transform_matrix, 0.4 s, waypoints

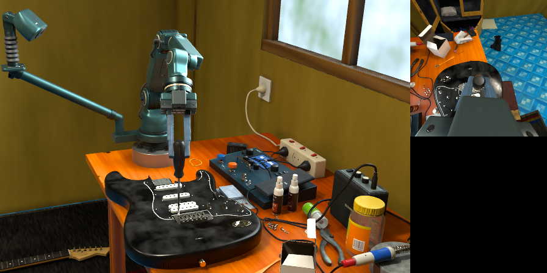R 458 -96 928, 60 -20 -77, -31 -95 0, 23. Camera 1474 -485 1359, -86 38 -34, 40 92 3
matrix: 0.734 -0.314 0.602 0.458 -0.244 -0.949 -0.197 -0.096 0.634 -0.002 -0.774 0.928; gripper: 0.023

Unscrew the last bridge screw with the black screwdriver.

matrix: 0.788 0.133 0.601 0.456 0.104 -0.991 0.084 -0.096 0.607 -0.004 -0.795 0.920; gripper: 0.000
